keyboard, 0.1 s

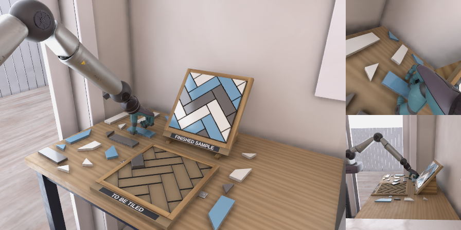R -132 495 972, 0 100 0, 55 0 84, 30, tips 16 15 107, 16 78 107, 6 43 74, -10 41 66, -21 39 60. Base. Camera 501, 0 40 92, 100 0 0

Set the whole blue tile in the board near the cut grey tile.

> x1
